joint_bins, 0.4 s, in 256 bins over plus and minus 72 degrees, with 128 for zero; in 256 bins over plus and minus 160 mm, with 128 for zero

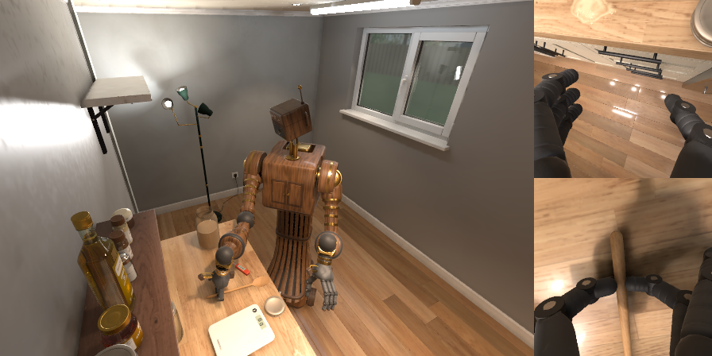R joints 58 -12 50 -19 -103 147, 745 -150 6, 13 -18 -97, -79 -62 1, 7, tips 0 -15 129, 23 92 138, 0 9 130, -23 100 132. L joints 34 9 106 9 -103 52, 678 281 83, 59 0 -81, -52 -77 -38, 100, tips 0 60 145, 23 -58 147, 0 -58 147, -23 -58 147. Torso joints 707. Camera 1375 311 1034, -82 -29 -50, -33 94 -1

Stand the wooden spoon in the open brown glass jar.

130 128 129 128 125 127 0 128 128 128 128 130 127 128 129 128 128 123 132 128 127 127 127 128 128 203 128 128 128 128 128 128 128 128 128 128 128 128 128
